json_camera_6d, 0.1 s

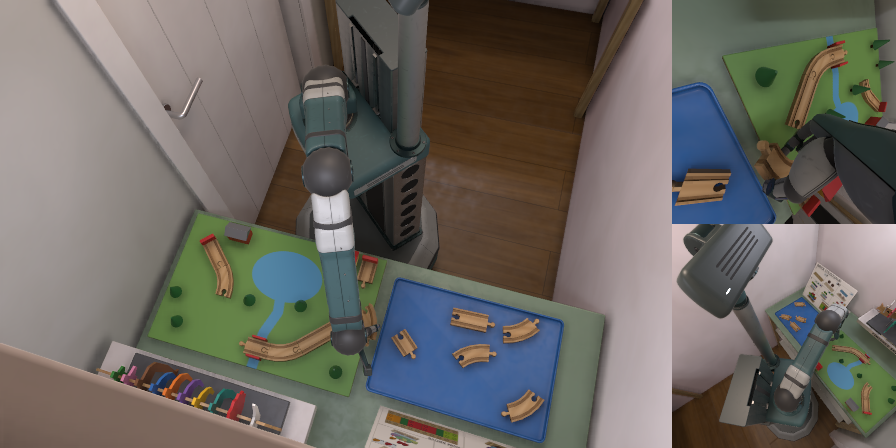R 76 257 1466, 64 -3 76, -76 9 64, 25, tips 15 18 124, 15 72 125, 6 45 62. Base. Camera 2308, -9 -39 -92
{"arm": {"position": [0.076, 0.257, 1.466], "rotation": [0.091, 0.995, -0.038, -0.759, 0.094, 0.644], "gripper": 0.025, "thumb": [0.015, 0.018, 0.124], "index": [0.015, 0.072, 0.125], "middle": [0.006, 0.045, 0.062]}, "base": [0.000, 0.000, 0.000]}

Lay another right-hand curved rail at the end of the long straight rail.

{"arm": {"position": [0.054, 0.243, 1.475], "rotation": [-0.295, 0.941, 0.164, -0.730, -0.333, 0.597], "gripper": 0.010, "thumb": [0.016, 0.031, 0.122], "index": [0.017, 0.059, 0.122], "middle": [0.006, 0.045, 0.063]}, "base": [0.000, 0.000, 0.000]}
